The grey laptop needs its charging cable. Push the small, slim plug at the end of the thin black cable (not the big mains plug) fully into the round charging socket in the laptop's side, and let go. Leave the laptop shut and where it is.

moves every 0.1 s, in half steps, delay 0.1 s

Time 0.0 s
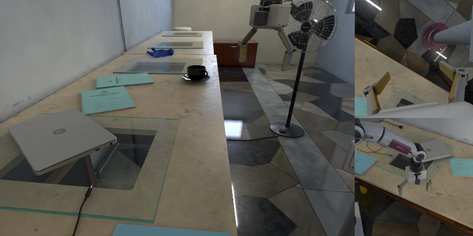C526 R568546438500600500562500421144

hold
R486504489500508500500
R464510471501520503495
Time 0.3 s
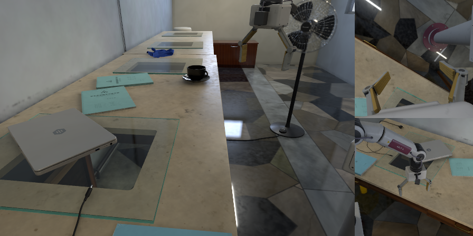C526 R568546438500600500562500421144

R436518447500536504500
R415522429501550506480
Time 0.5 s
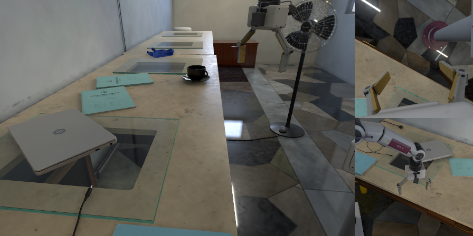C526 R564547435499600500557501418143

R399526417500560507500
R389528409500564507485
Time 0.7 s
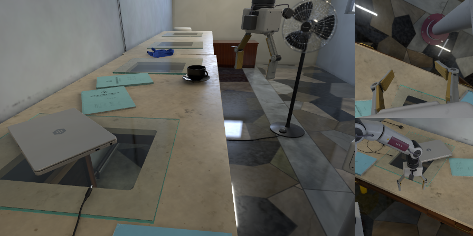C526 R557549429498600501543502410124

R388530408499566509500
R386530407496568510484
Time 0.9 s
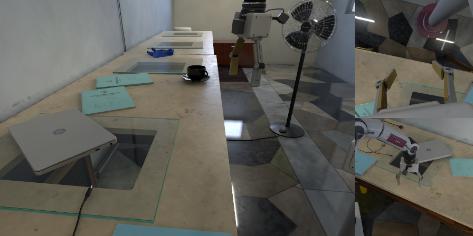C526 R547552422497600502525503403110

R386530407496568510500
R384530406495568511484
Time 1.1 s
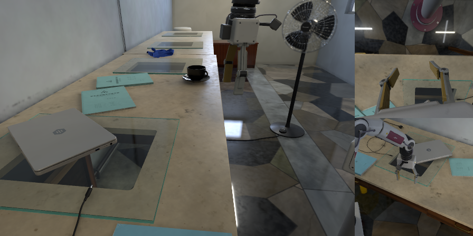C526 R538554414495600503505503400095

R384530406495566511500
R384530406495566511484
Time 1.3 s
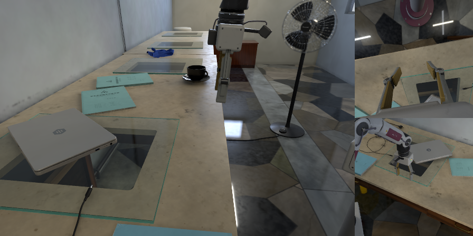C526 R528557406493600503485502401081

R384530406494566510500
R384530406493566512484
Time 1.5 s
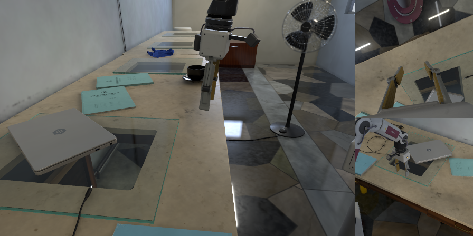C526 R518560398491599504466501406066

R386530407493566512500
R386530407493566512485
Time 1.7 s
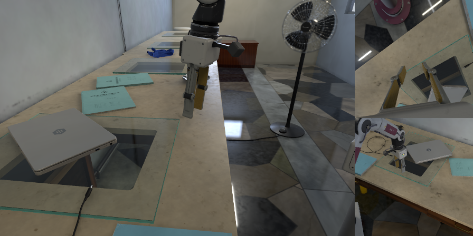C526 R508562390489599504448498414052

R386528407491566511500
R383528407490566513484
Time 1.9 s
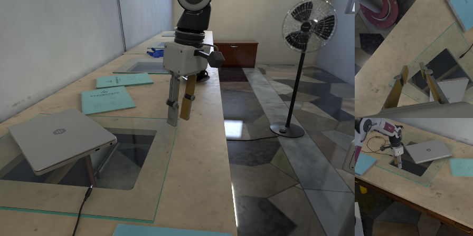C526 R498565382487599505433495426038

R383530407490566513500
R386532407490566513492
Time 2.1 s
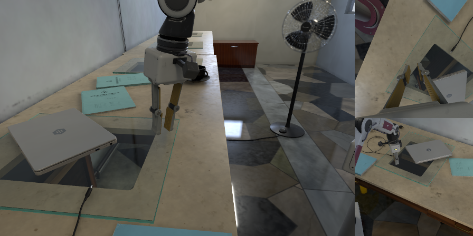C526 R489567374485599505420491441022

R386536407490566513500
R387540409490566513500
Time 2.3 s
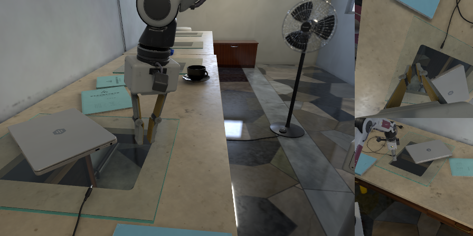C526 R479570366483598506410487458016

R391544414488562512500
R401548421488558512500
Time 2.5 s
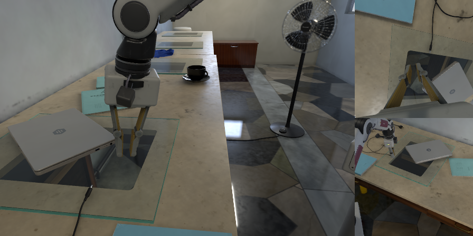C526 R469573358481598507404483477016

R418546435491542511500
R437540450496524507500
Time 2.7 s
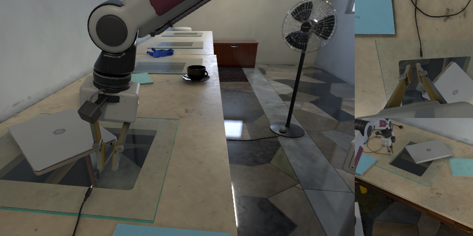C526 R461577351480598507402480494016

R459528470
R479514485
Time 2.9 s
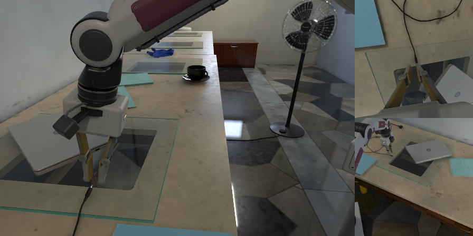C526 R456581347479597507402479500016

R493506496499500502500
hold
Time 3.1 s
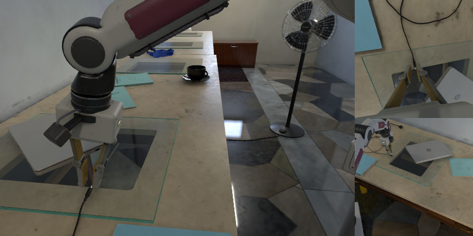C526 R454582346478597507402478501016

hold
hold
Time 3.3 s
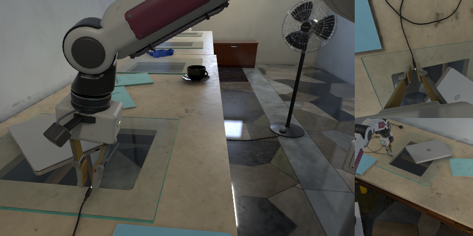C526 R454582346478597507402478501016

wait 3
R496510502
R492522502501500498500
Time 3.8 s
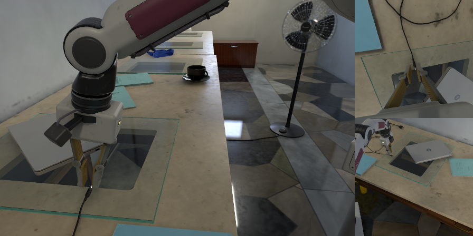C526 R454582346478597507403478501016

R490532501
R490534501499498497500
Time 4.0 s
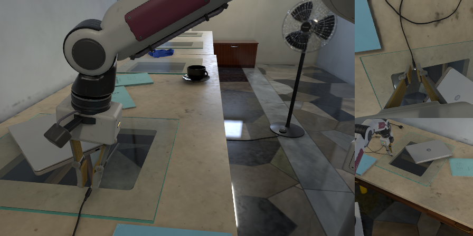C526 R453583346478597507402478501016

R493528500
R494522501498500499484
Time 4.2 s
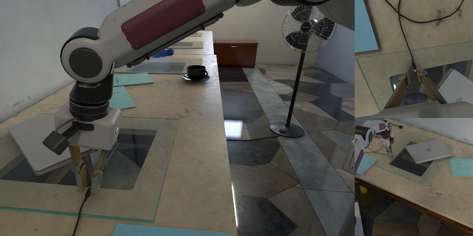C526 R453586346479597507402479500016

R497514501500500500500
R497508501
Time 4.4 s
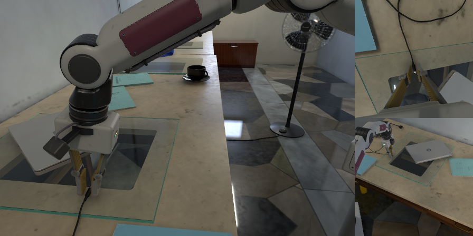C526 R452589346479598506402479500016

hold
hold
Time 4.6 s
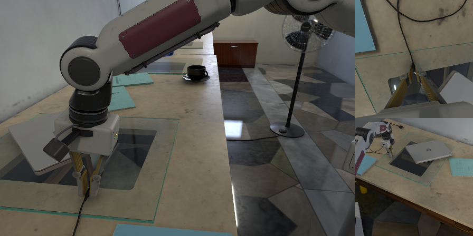C526 R452589346479598507402479500008

hold
R502486508500498500500
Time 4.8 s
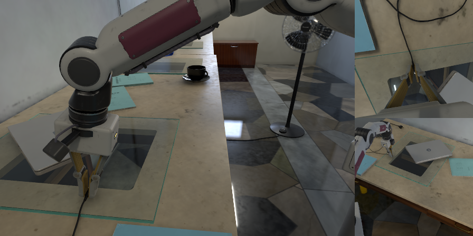C526 R452589346479598507402479500007

R506468520500492500500
R515456540499478502500
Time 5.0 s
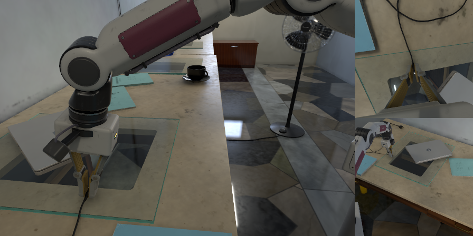C526 R452589346479598507402479500007

R525458555498464503500
R534474568498456503500
